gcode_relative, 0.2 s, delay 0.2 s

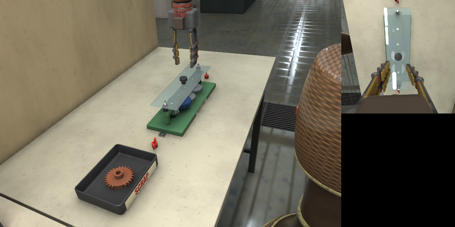R 608 34 188, 1 -1 -100, 98 21 1, 50. Base. Camera 83 808 571, 52 -65 -55, -81 -58 -8

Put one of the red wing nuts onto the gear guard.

G91 G1 X8.1 Y-45.7 Z0.9 A0.2 B0.1 C2.8 S50.1
